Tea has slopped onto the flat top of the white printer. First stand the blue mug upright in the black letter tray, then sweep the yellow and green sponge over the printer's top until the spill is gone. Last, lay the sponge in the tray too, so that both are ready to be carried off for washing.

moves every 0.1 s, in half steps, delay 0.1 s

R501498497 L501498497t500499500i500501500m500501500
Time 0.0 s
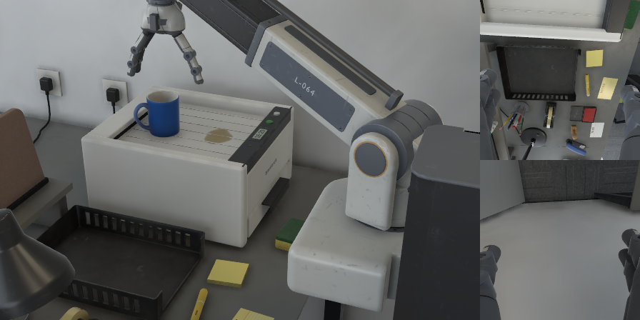C528 R655630634500600500408500538126t500425646i512574647m488574647e653578611 L458634598500600500593500463126t500575645i512426647m488426647e476582583

L502498503502496499500t500495500i500505500m500505500
L500500512504488500500
L502502525506480498500t500495500i500505500m500505500
L503504534508472497500t500496500i500504500m500504500
L502506539511466498500t500496500i500504500m500504500
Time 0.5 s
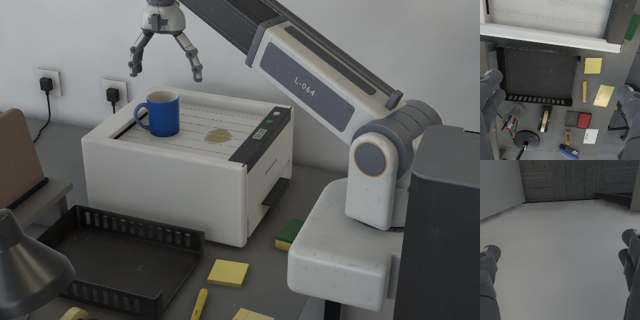C528 R655630634500600500408500538126t500425646i512574647m488574647e653578611 L459635603501600503597499475119t500569646i512433647m488433647e475582585

L503506541513464499500t500498501i500502501m500502501
L504508543512464500500t500490503i500508502m500508502
L504508543512464500500t500499500i500502500m500502500
L502510544513464501500t500493501i500506501m500506501
L501510542513464501500t500505498i500496499m500496499
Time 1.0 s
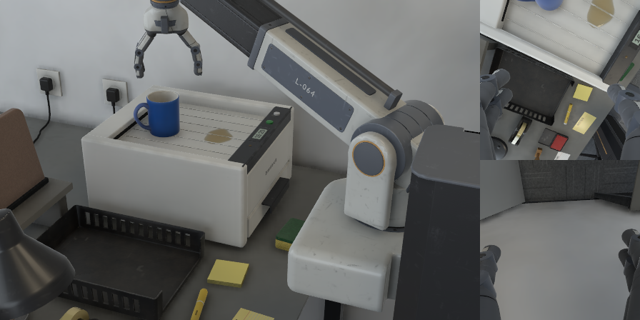C528 R655630634500600500408500538126t500425646i512574647m488574647e653578611 L459638615499599514600500508107t500563647i512439648m488439648e477585590

L503510541513464501500t500503499i500496499m500496499
L503510541511464502500
L503512541512464504500
L503514541512464504500t500501499
L502516539510464505500
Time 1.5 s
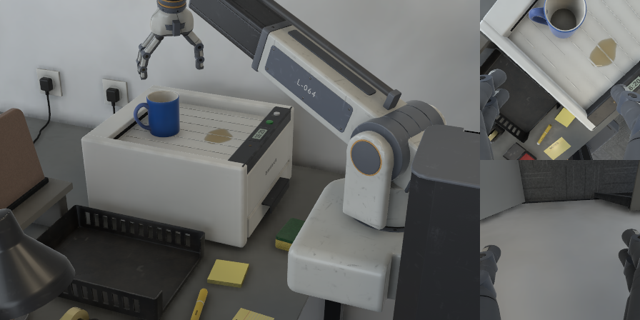C528 R655630634500600500408500538126t500425646i512574647m488574647e653578611 L459641627491597522592499539114t500565646i512435647m488435647e481590595

L500516540510464505500
L500518540510464508500
L502518539510464508500
L502520539510464508500
L499522539510464508500
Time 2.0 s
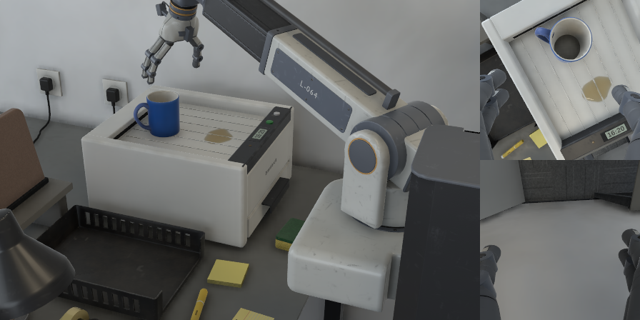C528 R655630634500600500408500538126t500425646i512574647m488574647e653578611 L459647638478594525574500567115t500566645i512435647m488435647e488596603

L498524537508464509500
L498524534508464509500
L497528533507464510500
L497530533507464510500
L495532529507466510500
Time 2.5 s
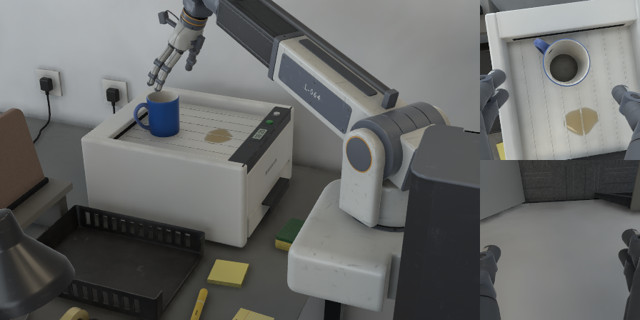C528 R655630634500600500408500538126t500425646i512574647m488574647e653578611 L458655647462590521549500587115t500566645i512435647m488435647e494604613

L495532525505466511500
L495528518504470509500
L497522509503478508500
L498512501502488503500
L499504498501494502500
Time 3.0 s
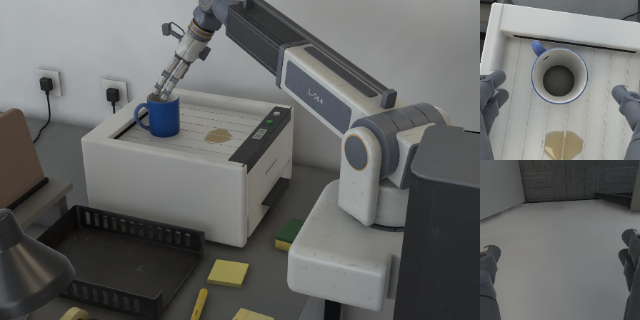C528 R655630634500600500408500538126t500425646i512574647m488574647e653578611 L456662652452587514528500596115t500566645i512435647m488435647e498612621

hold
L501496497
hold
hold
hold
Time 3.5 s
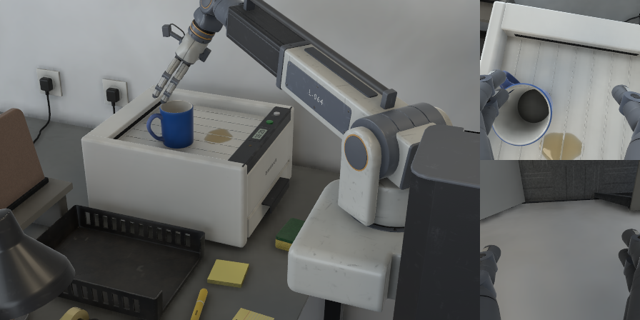C528 R655630634500600500408500538126t500425646i512574647m488574647e653578611 L456662652452586514527500596115t500566645i512435647m488435647e498612621

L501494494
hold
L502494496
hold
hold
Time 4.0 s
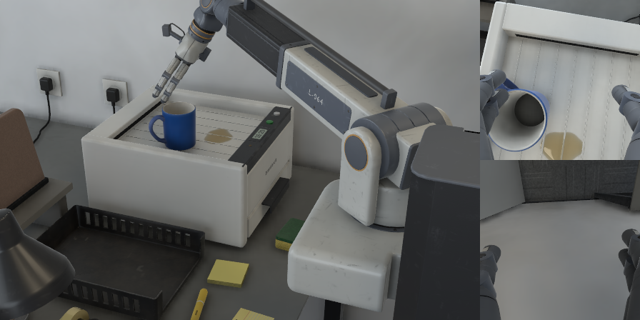C528 R655630634500600500408500538126t500425646i512574647m488574647e653578611 L456662651452586514527500596115t500566645i512435647m488435647e498611621

L512498482t500496501i500503500m500503500
L524498463t500494501i500504500m500504500
L540498443t500495500i500504500m500504500
L546502432i500504500m500504500
L541522435t500499500i500504500m500504500
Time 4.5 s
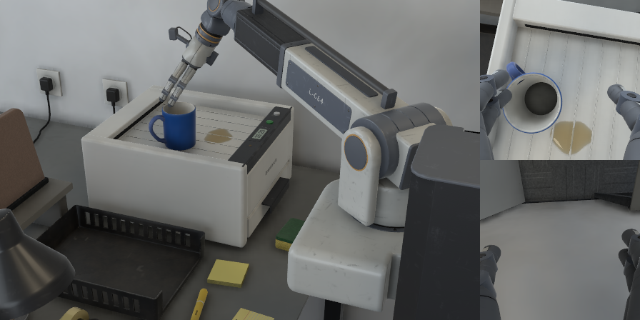C528 R655630634500600500408500538126t500425646i512574647m488574647e653578611 L463662641452586514527500596105t500561646i512439647m488439647e504612611

L524542449t500499500
L504556473499500498500t500501500i500499500m500499500
L490556492t500495501i500504501m500504501
L485546503t500498500i500501500m500501500
L489532502t500495500i500504500m500504500
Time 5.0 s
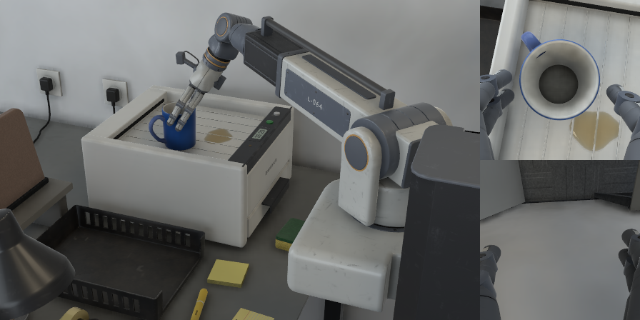C528 R655630634500600500408500538126t500425646i512574647m488574647e653578611 L464675635452587514527500596098t500558646i512443647m488443647e506623605

L496516500t500490500i500508500m500508500
Lt500499500i500501500m500501500
Lt500503500i500497500m500497500
L501496497
Lt500499499i500503499m500503499
